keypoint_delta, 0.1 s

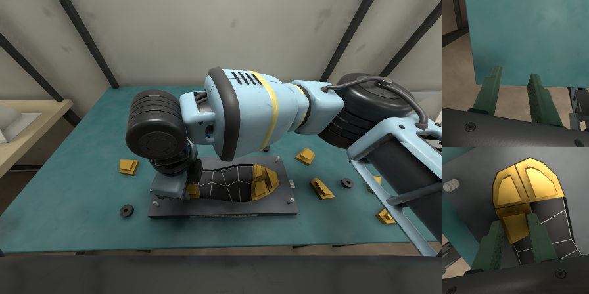R -82 343 144, 1 100 0, 15 0 99, 29. L -456 262 107, 0 100 -1, 99 0 -17, 32. Base. Head 0 52. Camera 388, 0 78 62, 100 0 0

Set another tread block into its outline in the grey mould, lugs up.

R513488503502500500498500500 L500500500 B500500500
